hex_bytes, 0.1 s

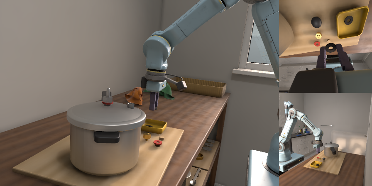R 60 212 795, -1 100 0, 31 0 95, 27. Camera 335, 2 21 98, 100 -8 0

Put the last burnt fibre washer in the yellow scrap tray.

7EA8E18AC7F07FA811B4E
